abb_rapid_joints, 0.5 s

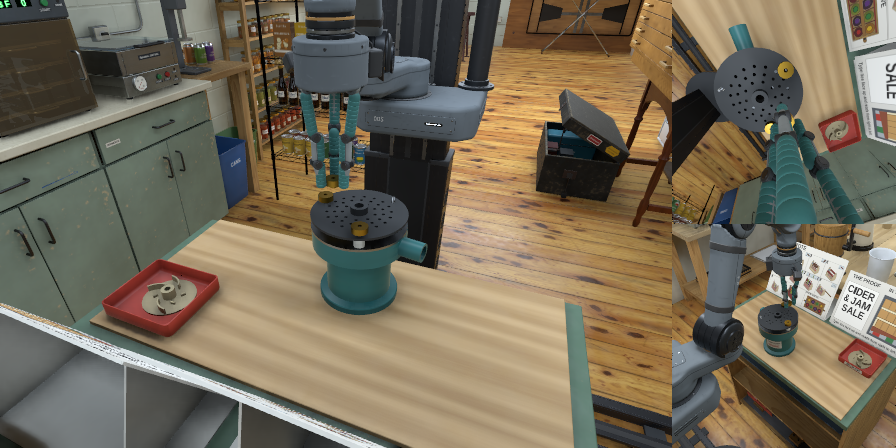R joints 15 -26 18 101 -20 71 -115, 552 25 1068, 1 0 -100, 96 28 1, 24. Torso joints 806. Base. Camera 1078 254 1334, -78 -34 -52, -38 92 -2
MoveAbsJ [14.7,-25.6,18.1,101.1,-19.8,70.9,-115.1], vmax, fine, tool0;
g_MoveTo 24.1;
Set_torso [806.1];
Set_base [0.0,0.0,0.0];

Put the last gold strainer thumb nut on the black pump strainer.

MoveAbsJ [14.9,-42.2,10.0,114.0,-17.7,65.9,-157.4], vmax, fine, tool0;
g_MoveTo 14.6;
Set_base [0.0,-0.1,0.0];
